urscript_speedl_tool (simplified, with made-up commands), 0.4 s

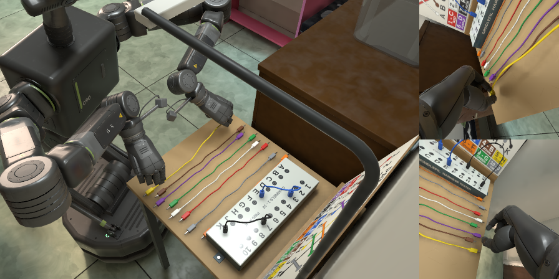R -146 791 492, 0 100 0, 57 0 -82, 8, tips 15 31 124, 15 63 125, 6 43 74, -10 40 66, -21 39 60. L 48 856 748, 29 87 40, -78 -3 63, 0, tips 17 -36 124, 16 -58 126, 6 -44 65, -10 -41 58, -21 -41 52. Base. Camera 900, 0 79 62, 100 0 0

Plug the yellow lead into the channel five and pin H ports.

right: speedl(in_tool([0.000, -0.018, 0.027, 0.00, -0.51, -0.10]), a=5)
right: rq_move(235)
right: set_thumb([0.000, 0.000, 0.000])
right: set_index([0.000, 0.000, 0.000])
right: set_middle([0.000, 0.000, 0.000])
right: set_ring([0.000, 0.000, 0.000])
right: set_little([0.000, 0.000, 0.000])
left: speedl(in_tool([0.012, 0.007, -0.026, 0.02, 0.70, -0.16]), a=5)
left: rq_move(254)
left: set_thumb([0.000, -0.002, 0.000])
left: set_index([0.000, 0.000, 0.000])
left: set_middle([0.000, -0.003, -0.002])
left: set_ring([0.000, -0.002, -0.003])
left: set_little([0.000, 0.000, 0.000])
set_base([0.000, 0.000, 0.000])
